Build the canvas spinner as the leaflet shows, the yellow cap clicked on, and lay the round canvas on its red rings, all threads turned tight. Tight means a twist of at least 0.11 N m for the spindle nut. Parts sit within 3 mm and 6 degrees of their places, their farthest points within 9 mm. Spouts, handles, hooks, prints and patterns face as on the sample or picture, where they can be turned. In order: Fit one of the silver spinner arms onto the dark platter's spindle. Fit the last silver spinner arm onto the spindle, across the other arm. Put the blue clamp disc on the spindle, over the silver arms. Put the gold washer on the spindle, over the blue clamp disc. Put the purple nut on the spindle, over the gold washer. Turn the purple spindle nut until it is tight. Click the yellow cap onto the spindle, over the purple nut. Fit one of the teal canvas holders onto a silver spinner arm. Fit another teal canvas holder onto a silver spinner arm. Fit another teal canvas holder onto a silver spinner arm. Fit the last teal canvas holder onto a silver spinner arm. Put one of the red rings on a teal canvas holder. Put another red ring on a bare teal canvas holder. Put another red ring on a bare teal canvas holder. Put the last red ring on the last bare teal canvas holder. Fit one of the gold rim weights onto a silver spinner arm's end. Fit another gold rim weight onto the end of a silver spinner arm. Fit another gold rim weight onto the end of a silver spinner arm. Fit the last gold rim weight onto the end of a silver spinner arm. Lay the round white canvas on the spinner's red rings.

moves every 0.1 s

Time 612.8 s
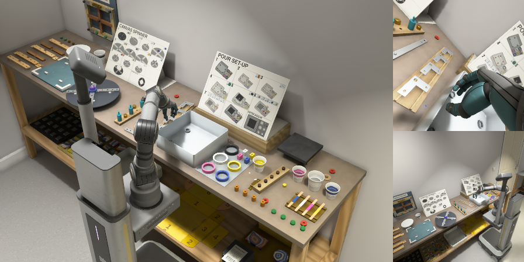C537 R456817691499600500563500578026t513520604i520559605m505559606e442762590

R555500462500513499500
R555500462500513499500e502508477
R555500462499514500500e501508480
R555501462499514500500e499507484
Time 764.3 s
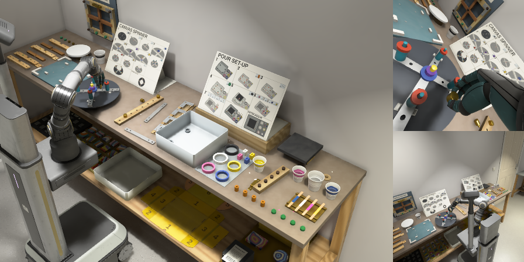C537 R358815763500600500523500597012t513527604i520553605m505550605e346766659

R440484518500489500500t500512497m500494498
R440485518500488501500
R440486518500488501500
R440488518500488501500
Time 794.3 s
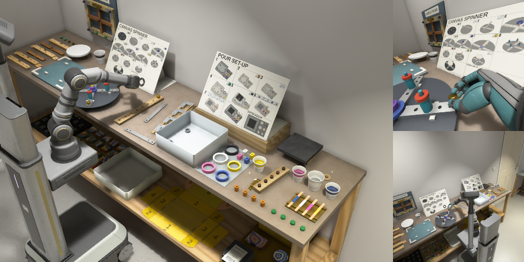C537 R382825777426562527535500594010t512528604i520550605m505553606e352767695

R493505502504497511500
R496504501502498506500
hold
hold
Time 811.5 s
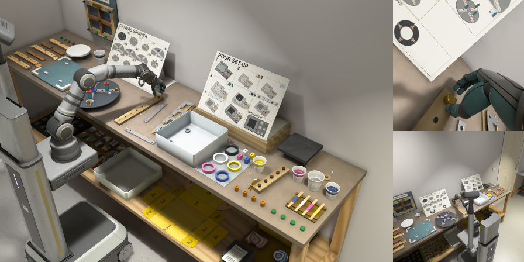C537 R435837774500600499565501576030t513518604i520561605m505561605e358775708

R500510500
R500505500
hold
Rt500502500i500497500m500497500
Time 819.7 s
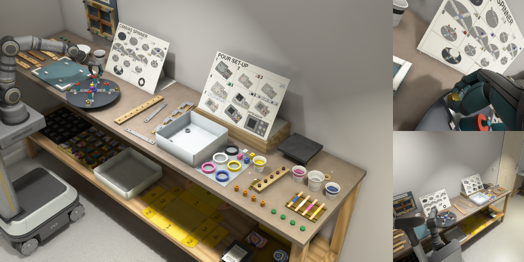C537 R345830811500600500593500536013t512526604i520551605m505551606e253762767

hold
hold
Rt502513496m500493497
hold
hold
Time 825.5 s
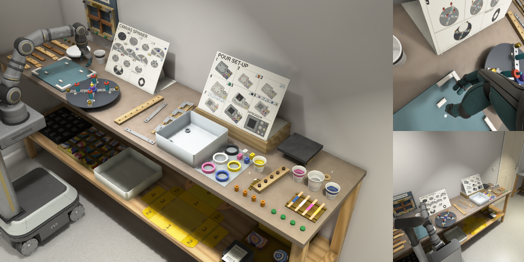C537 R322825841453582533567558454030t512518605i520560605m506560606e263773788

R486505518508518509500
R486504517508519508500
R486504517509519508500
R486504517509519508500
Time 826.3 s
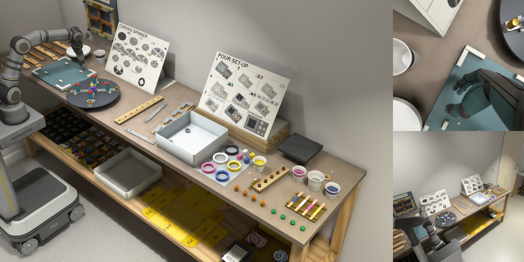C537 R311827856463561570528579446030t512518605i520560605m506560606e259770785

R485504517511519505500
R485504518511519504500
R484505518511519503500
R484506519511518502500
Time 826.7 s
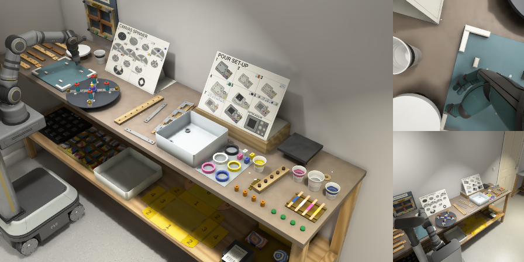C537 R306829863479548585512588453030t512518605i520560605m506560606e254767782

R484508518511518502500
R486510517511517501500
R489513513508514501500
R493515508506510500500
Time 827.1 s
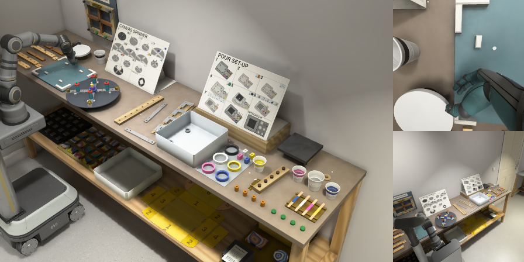C537 R301831869496537593502593463030t512518605i520560605m506560606e250765779

R497511504
hold
R500501500
hold
hold
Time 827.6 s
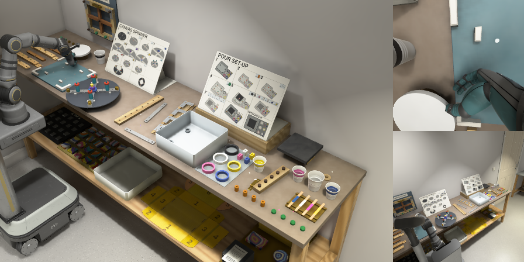C537 R300835870501534594499594466030t512518605i520560605m506560606e250765780

R501501513
R501501525m499500500
R501502529499500500500
R501501524
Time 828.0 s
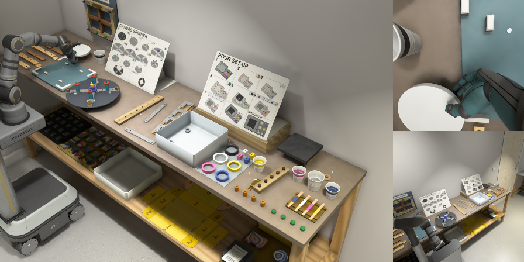C537 R300835878501535594500594465029t512518605i520560605m505560605e251767784

R501501515
Rm500502500
hold
Rt500503500i500497500m501497500
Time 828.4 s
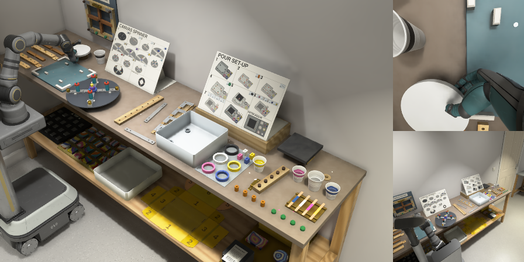C537 R300835881501535594499594465030t512518605i520560605m505560605e251769787

Rt500505500i500495500m500495500
Rt500505500i500495500m500495500
Rt500505500i500495500m500495500
Rt500504500i500495500m500495500
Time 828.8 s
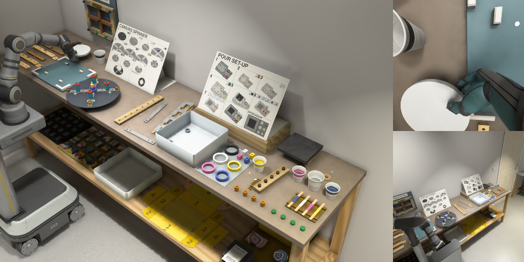C537 R300835881501535594500594465017t513524605i520554605m505553606e251769787

Rt500504500i500495500m500495500
Rt500505500i500494500m500494500
Rt500505500i500494500m500494500
Rt500501500i500497500m500499500
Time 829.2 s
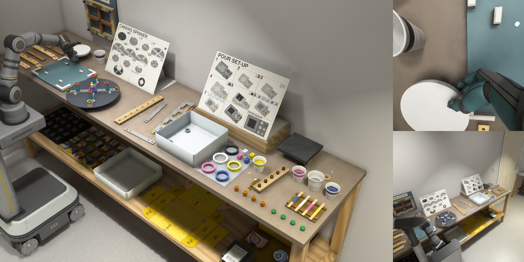C537 R300835881502535594500594465010t513526605i521549606m505549607e252769787

Rt501510497i499496498m500496497
Rt502520492i498492496m499492495
Rt503525489i497489495m499488494
hold
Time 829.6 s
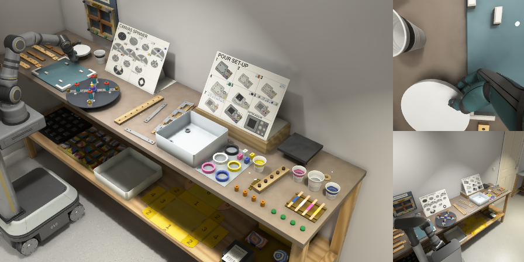C537 R300835881502534594500594466007t513529604i520549605m505549606e252769787

Ri498487495m499487493
hold
hold
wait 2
R501500499
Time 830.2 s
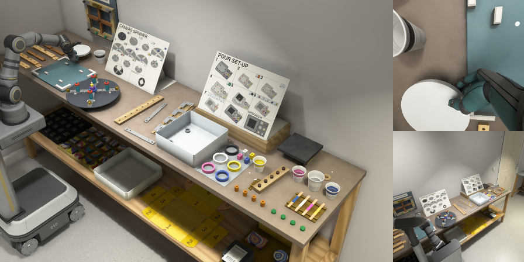C537 R300835881502534594500594466007t512529604i521548605m503548605e252769787

hold
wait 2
R501491499505500500500
R501482497511500500500
R501473488515502499500
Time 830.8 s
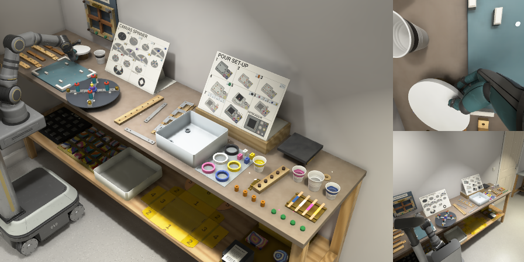C537 R300831880502527596499596474006t513528604i521547605m503547604e252767785

R501470478515504499500
R502473461511506499500t502524490m502490496
R504479447506508500500
R504484439503510500500
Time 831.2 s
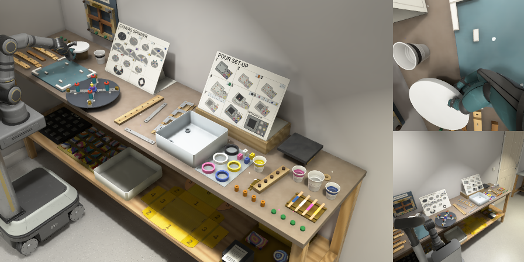C537 R301822865510514598499599486006t513528604i521547605m506547605e247761770

R505486437501511500500
R506487437500510500500m499491495
R508487436500510500500
R509487437500511500500
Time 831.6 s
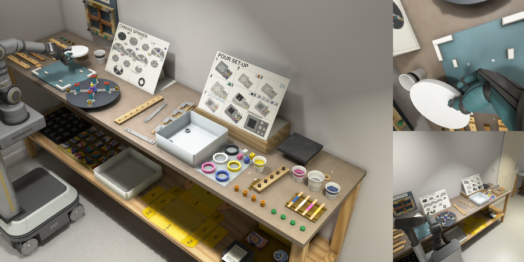C537 R304817842523513596497599488006t513528604i521547605m506547604e239760751

R511487437499511500500
R514487438499511501500
R516487439499511501500
R518487439500511500500e477510479
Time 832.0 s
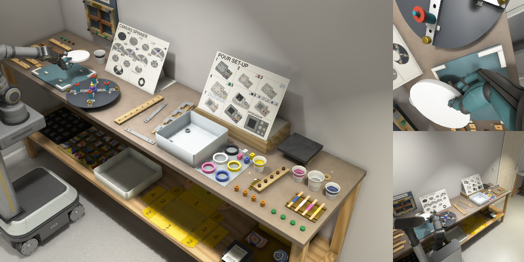C537 R309812819536513592495599488006t513528604i521547605m506547604e229762739

R520487440500511500500e480509484
R523487440500511500500
R525487441499511500500e486503503
R527487442499511500500t502525489m499491497e492500508
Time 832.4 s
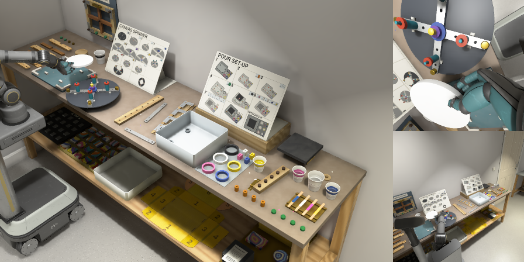C537 R318808797548513587494599488006t513528604i521547605m506547604e222765735

R529487443499511500500
R530489443500511501500
R530494444500511501500
R528506448500510500500
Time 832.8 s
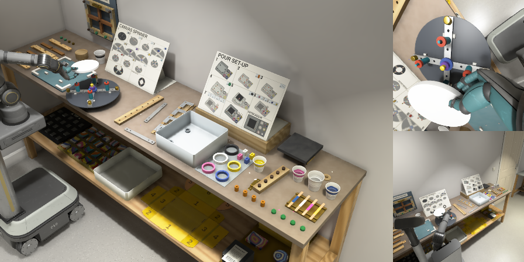C537 R328804779558514580492599489006t511528604i521546605m506548606e223764738

R525517455500509499500
R517525470500506500500
R509525485499504500500t505525489m499489494
R504517495
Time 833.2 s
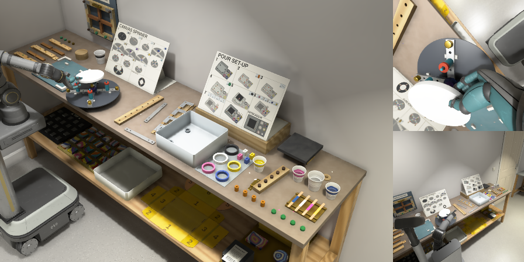C537 R335813766565514575491599490006t512528604i521546605m507548605e228762740

hold
Rm498491495
R500500501
hold
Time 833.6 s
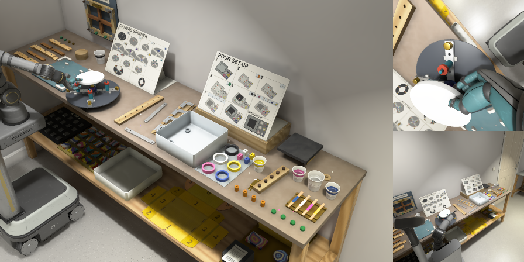C537 R335814766565514575491599489006t512528604i521546605m506548605e229762740

R500500501501500500500
R501504501504500500500
R502507501508500501500
R502509500509500501500
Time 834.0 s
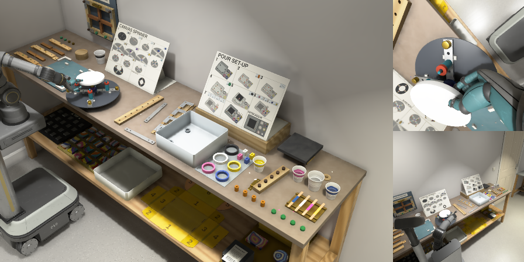C537 R335815766565510575490599495006t512528604i521546605m506548605e230762740

R502508500508500501500
hold
hold
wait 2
Rt505525489m499490496
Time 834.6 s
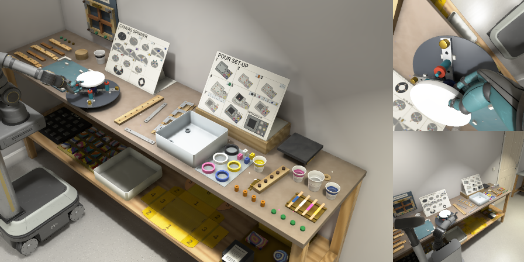C537 R335817766565506576490599501006t512528604i521546605m506548605e232762740

R501500501
R500501502
hold
hold
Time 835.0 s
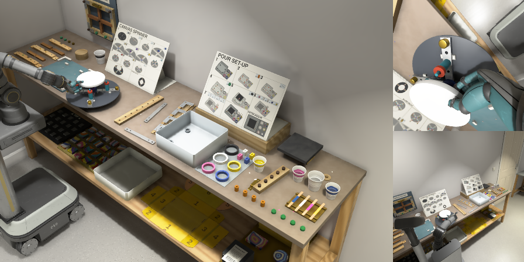C537 R335817766565506576490599501006t513528604i521546605m506548605e232762740

hold
R501502500500500499500
R502504500499500499500
R502505500e501501497
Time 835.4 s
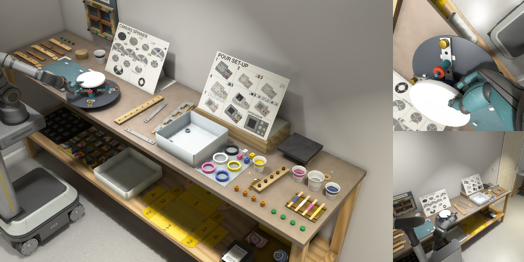C537 R335817766565506576490600501006t513528604i521546605m506548605e232762740

R501505500
R500506500
R500507500t506525489i496489495
R501507501
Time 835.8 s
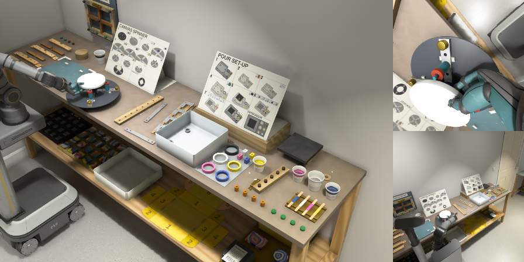C537 R336820766565506576491600500006t513528604i520547605m506547605e233762739

R501507501
hold
hold
hold
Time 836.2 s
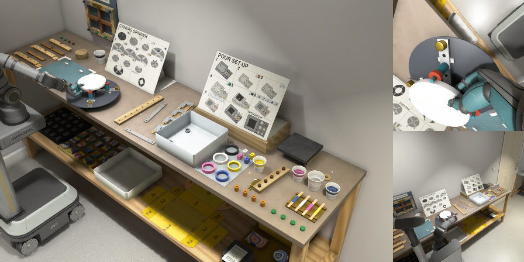C537 R336822766565506576491600500006t513528604i518547605m506547605e234762739

R500500500i499490496m498491496
hold
R499500501
R499500501
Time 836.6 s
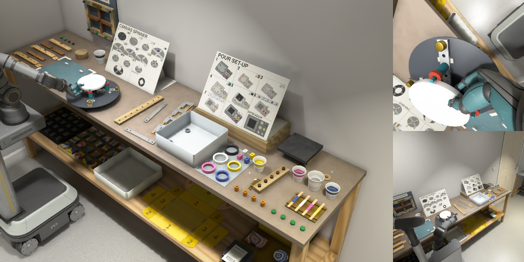C537 R335822766565506576491600500007t513528604i519547605m505548605e233762739

R499500501
hold
hold
Rt504525489i499490496
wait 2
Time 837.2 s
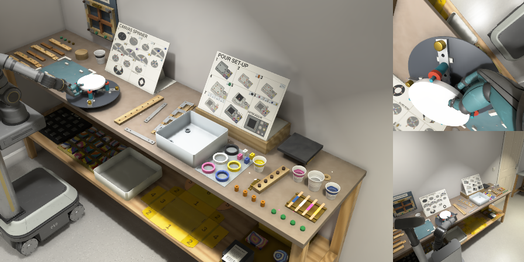C537 R335822766565506576491600500006t513528604i519547605m505548605e233762739

hold
R500500502
hold
R500500502
hold
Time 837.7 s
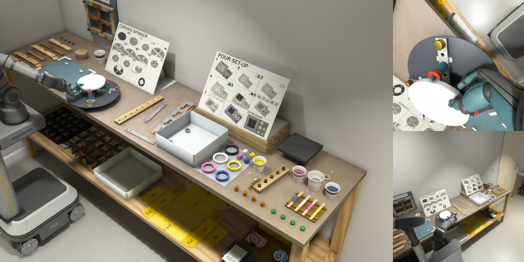C537 R335822767565506576491600500006t513528604i519547605m505548605e233762739

hold
Rt502513496i499495498m500495498
Rt500501500i500499500m500499500
Rt500499500i500501500m500501500
Rt500499500i500502500m500502500
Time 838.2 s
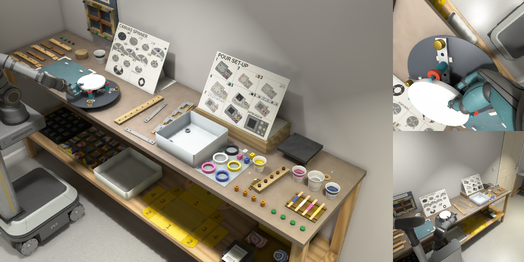C537 R335822767565506576491600500009t512526605i519548605m505548606e233762739

Rt500499500i500502500m500502500
Rt500498500i500503500m500503500
Rt501493499i500508500m500509499
Ri500508500
Rt500496500
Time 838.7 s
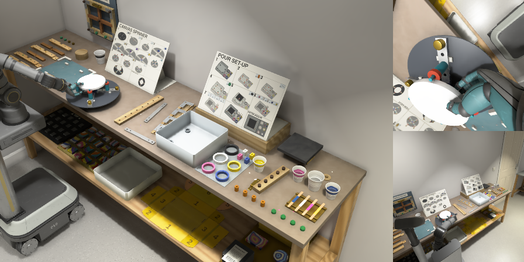C537 R335822767565506576491600500020t513522604i519554605m505555605e233762739

Ri501503500m500502500
hold
Rt500501500
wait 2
R492500492
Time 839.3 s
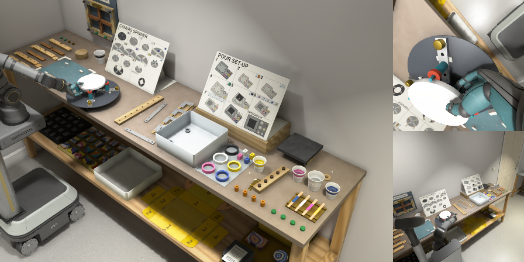C537 R335822767565506576491600500026t513520604i520558605m505559605e233762739

R483499483t500497500i500503500m500503500
R475494475t500491500i500509500m500509500
R472485473t500486500i500514500m500513500e467508497
R475471476t500486500i500514500m500513500e469506507
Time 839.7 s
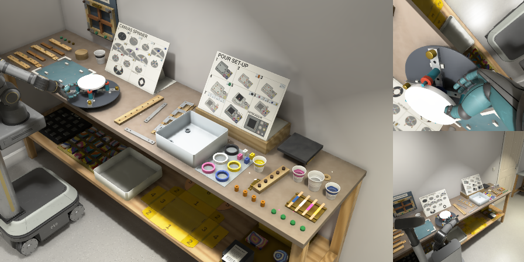C537 R327820759565506576491600500042t513512605i520567605m505567605e224764736

R481459481e476503515
R488459488e484501514
R493468492
R496482496
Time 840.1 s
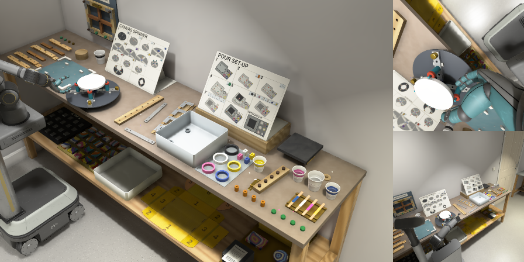C537 R321806753565507575491600500059t512503604i520575605m505575605e216765740

hold
hold
hold
hold
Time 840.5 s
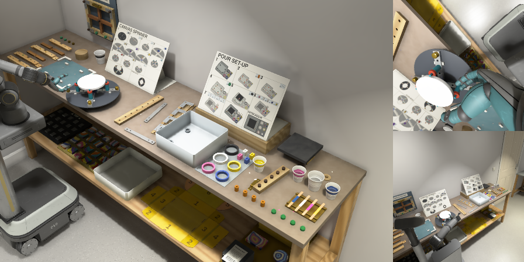C537 R321804752565506576491600500060t512503604i520576605m505575605e216766740

hold
hold
hold
hold
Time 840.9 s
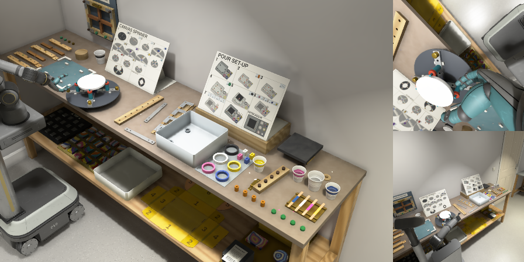C537 R321804752565506576491600500060t512503604i520576605m505575605e216766740

hold
hold
hold
hold
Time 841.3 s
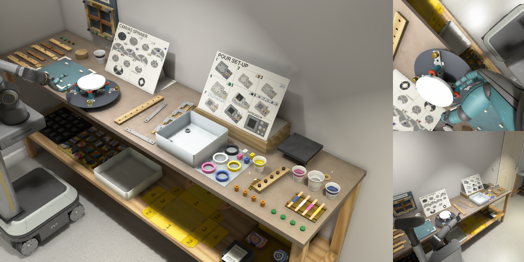C537 R321804752565506576491600500060t512503604i520576605m505575605e216766740

done
